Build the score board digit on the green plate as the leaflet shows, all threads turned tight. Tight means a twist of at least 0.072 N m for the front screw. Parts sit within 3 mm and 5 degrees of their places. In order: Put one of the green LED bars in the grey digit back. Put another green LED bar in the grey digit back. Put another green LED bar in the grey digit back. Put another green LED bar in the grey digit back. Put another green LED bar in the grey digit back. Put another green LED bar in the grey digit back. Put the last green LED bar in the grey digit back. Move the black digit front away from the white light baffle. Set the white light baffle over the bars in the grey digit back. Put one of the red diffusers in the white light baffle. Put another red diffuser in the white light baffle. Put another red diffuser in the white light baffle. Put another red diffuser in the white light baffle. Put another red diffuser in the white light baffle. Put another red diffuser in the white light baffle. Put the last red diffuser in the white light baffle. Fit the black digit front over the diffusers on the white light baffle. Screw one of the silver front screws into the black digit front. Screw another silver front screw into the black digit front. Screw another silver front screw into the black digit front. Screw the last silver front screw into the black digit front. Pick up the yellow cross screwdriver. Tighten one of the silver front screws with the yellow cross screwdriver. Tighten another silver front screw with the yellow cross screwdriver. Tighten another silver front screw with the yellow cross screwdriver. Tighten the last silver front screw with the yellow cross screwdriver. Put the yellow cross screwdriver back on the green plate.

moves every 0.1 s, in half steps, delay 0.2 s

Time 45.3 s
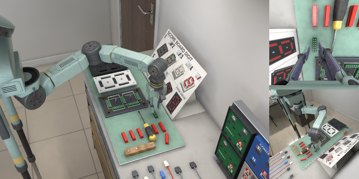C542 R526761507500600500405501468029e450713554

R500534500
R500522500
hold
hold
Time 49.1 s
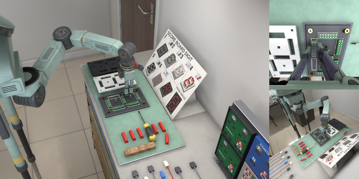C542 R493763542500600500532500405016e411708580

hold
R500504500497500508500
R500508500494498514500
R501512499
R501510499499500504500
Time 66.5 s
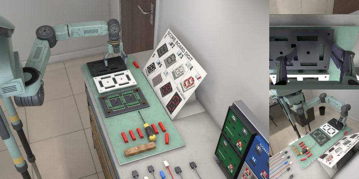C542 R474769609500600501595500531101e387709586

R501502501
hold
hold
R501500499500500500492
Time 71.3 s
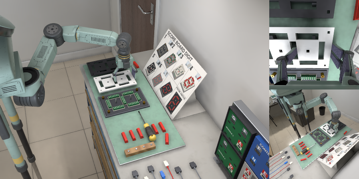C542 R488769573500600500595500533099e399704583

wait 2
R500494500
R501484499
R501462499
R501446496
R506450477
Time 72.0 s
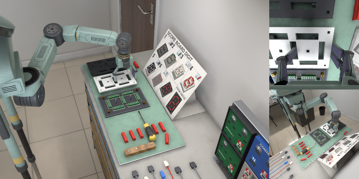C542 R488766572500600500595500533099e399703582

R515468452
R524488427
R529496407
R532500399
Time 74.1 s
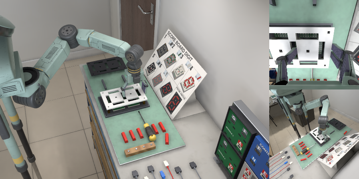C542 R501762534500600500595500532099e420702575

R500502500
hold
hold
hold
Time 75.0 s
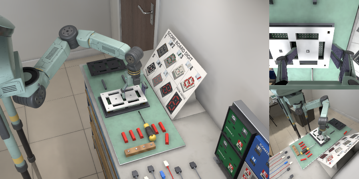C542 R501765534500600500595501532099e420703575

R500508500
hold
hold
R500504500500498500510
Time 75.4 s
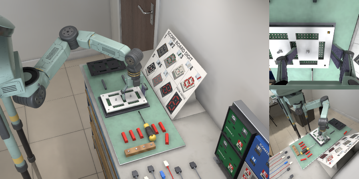C542 R501766534500600500595500532099e421704575

R500504500500498500505
R500502500500500500500
hold
R500496500
R500482500
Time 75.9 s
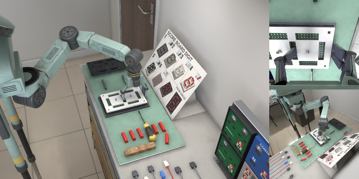C542 R501767534500600500595500532105e420704575

R501462499500500500462
R501434493500506500500
R502420482500514500500
R503440455500536500500
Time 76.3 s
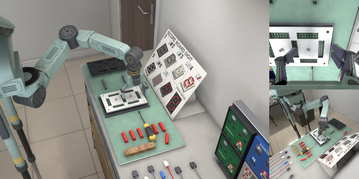C542 R501761534500600500595500532099e420700574

R507470427500556500500
R508494408500568500500
R508500405500572500500e556516471
R508500403500576500500e560520467
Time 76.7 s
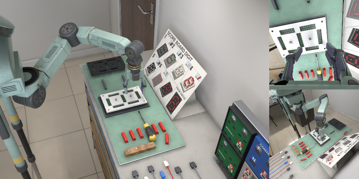C542 R502751523500600500600500503067e427698570

R508500403500576500500
R508502400500576500500
R508500403500574500500
R508500403500574500500
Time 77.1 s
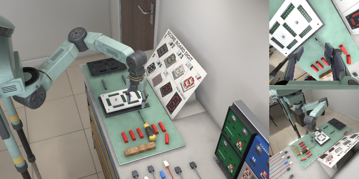C542 R503751502500600500587500450067e439701562

R508502403500574500500
R507516418499562499500
R505530436499550499500
R503538463500530500500
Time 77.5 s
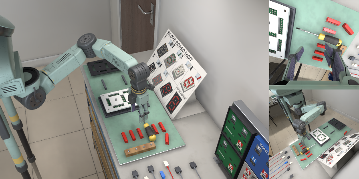C542 R505751482500600501549501413067e450703550

R503538483500512500500
R500528497
R499514501
R501506501499500499500
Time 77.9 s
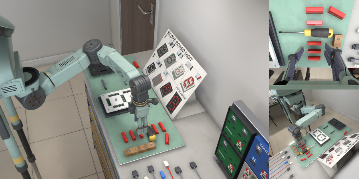C542 R506759475500600501532501405067e454707548

hold
hold
hold
R499514499
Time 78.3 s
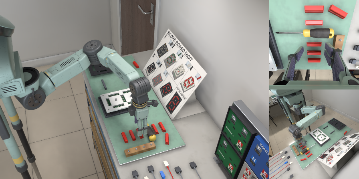C542 R506760475500600500532500405067e453707548

R499530499
R499540499
R500534500
R500520500500502500500
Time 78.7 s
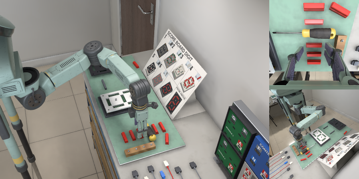C542 R506765475500600500532500405067e454710549

hold
hold
R500500500500500500483
hold
hold
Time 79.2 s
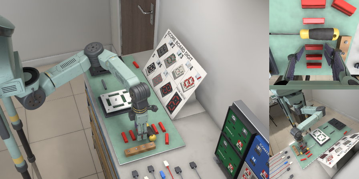C542 R506768475500600500531500405067e454711549

hold
hold
hold
R500500500500500500494
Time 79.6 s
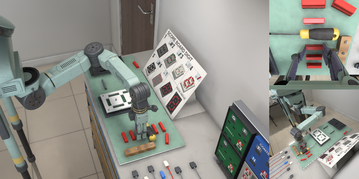C542 R506768475500600500531500405053e454711549

hold
hold
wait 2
R500484500
R499462501
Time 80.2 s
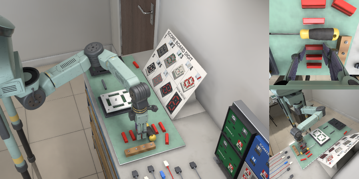C542 R506768475500600500531500405053e454711549

R499436504e496474496
R496422513e490470501
R485434539
R474460570
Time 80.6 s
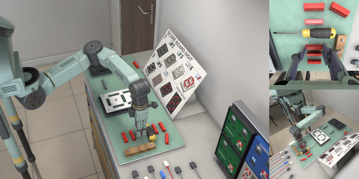C542 R506758475500600500531500405053e453706549

R463484597
R459496610
R456500615
R456502615500498503500e417518570
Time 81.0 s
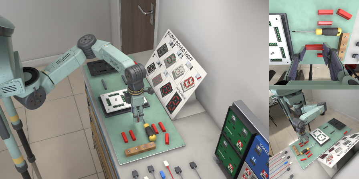C542 R500751491501600500531500405053e440704562

R456502618
R458504611e405488551
R463514597e413484540
R472526572
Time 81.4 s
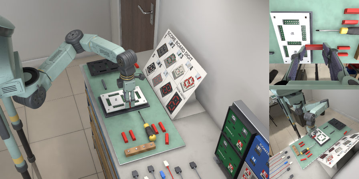C542 R490751515500600499532499405053e421706576

R485536542
R494536517
R499524504
R500514500
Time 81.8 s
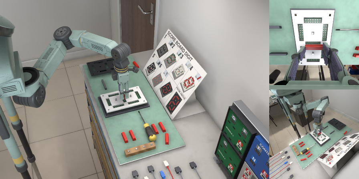C542 R486757528500600499532500405053e412708580

hold
R501504499
hold
R500500500
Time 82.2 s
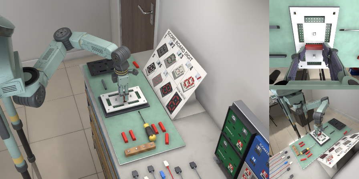C542 R485759529500600500532500405053e412709580

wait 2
R501500501507500501500
R503500500514500503500
R503502500513502504500
R501506499
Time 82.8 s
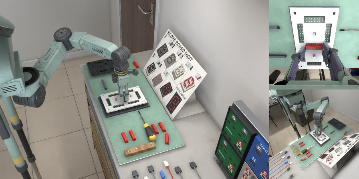C542 R486760529499600503532503405053e414707579

R501506499500500500500
R501504496
R500510497492500497500
R499516501487500496500
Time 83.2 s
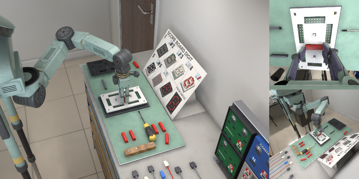C542 R486761528498600507531507405053e415707578

R499514501489500497500
R500506500496500499500
hold
hold
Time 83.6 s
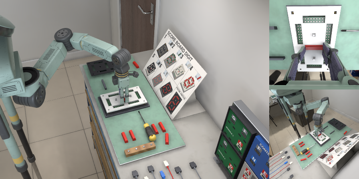C542 R486762529500600500531500405053e413710580

R500504500500500500510
R500504500500500500508
hold
hold
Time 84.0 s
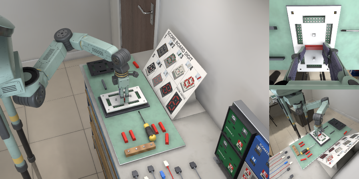C542 R486763528500600500531500405055e412710580

R501496499
R501480499
R500462503500502500460
R504446521500510500460
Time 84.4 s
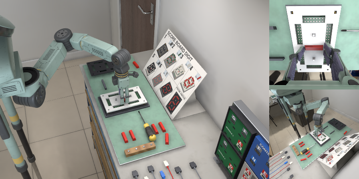C542 R486762528500600500531500405061e413710580

R508442545500522500462
R517462581500540500500e480494505
R523486609500554500500e473492507
R527498628500562500500e477504508
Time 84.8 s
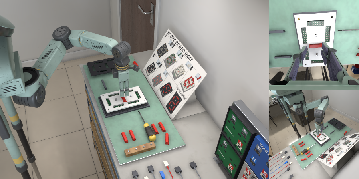C542 R487752535501600500521500402039e410706580

R527500628500564500500e487512507
R527502633501568501500e493500501
R527502630503566500500e500492497
R528500632501566499500e510498496
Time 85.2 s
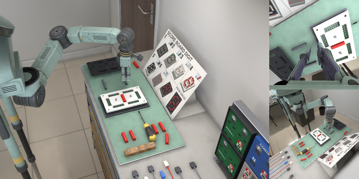C542 R493751561500600499476499403020e407707582

R528500629501566499500e526508495
R528500632501568499500e535512491
R527504625503564497500
R523516609504556499500
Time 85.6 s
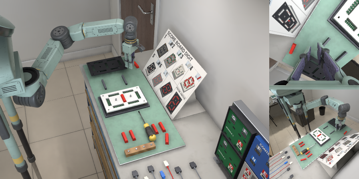C542 R498751588499600499434499425020e412708580

R520528587504546499500
R514538551503528500500
R508540523
R504528504
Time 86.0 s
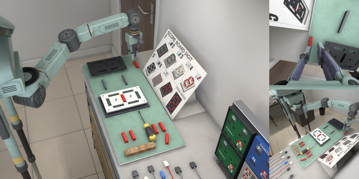C542 R502755609500600499411499454020e420711577

R503516500501502499500
hold
R500504500
hold
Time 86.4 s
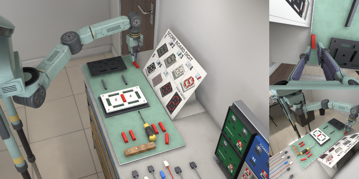C542 R503760611500600500410500456020e420714578

hold
hold
R501516499
R501530499
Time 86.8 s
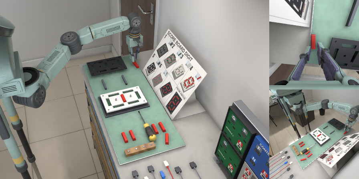C542 R503760611500600500410500456020e420714578

R501538499500498500500
R500534500
R500522500
hold
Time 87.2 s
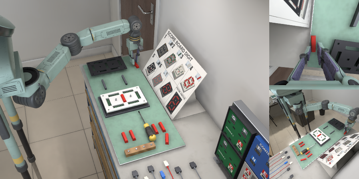C542 R503767610500600500410500456020e419717579

hold
R500500500500500500488
hold
hold
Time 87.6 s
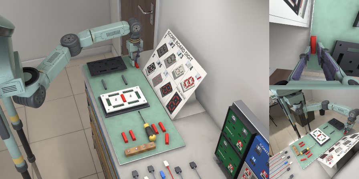C542 R503768610500600500410500456019e419717579

hold
hold
hold
R500500500500500500496
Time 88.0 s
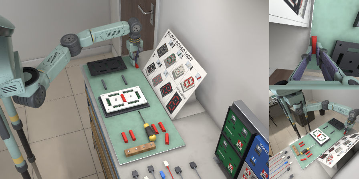C542 R503768610500600500410500456012e419718579

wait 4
R500482500
R499460499
R499434493
R500418483500502500500
R502432456
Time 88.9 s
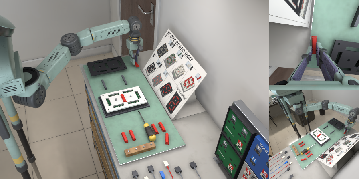C542 R503763610500600500410500456012e419714578

R504462424501504501500
R504486395500506500500
R504496378499508501500
R503502371499506501500
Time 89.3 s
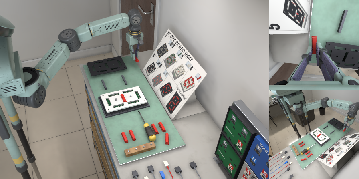C542 R503751599500600501409501458012e416708578

R503502374499506501500
R504502373497506500500
R504502370497508500500
R503500371497508500500
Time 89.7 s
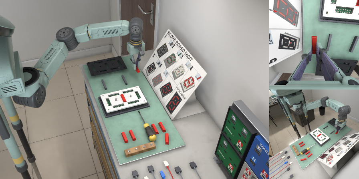C542 R504751573500600501407500462012e416707578

R503502377497506500500
R504514395499504501500
R504530418499504501500
R502538451e517524497
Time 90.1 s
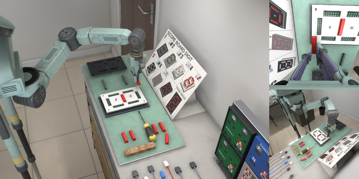C542 R505751547500600501406500466012e422706575

R500536480
R500526494
R500514500
R500506500
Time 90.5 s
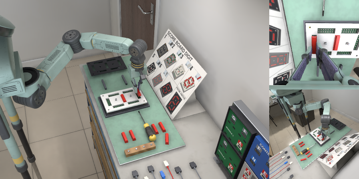C542 R505758538500600500405500468012e424710575

R500504500
R500502500
hold
hold
